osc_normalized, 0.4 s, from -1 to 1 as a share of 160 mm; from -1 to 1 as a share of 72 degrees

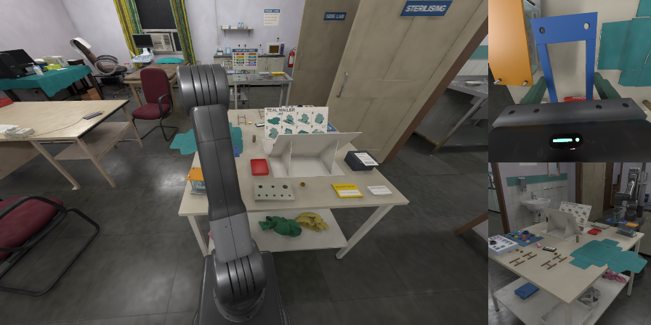R 621 67 165, 1 0 -100, 100 3 1, 85. Base. Head -4 40. Camera -83 -6 674, 76 -5 -65, -7 -100 0

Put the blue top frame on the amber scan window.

[-0.502, 0.279, 0.021, -0.002, 0.002, -0.099, -0.37, 0.000, 0.000, 0.000, 0.000, 0.000]
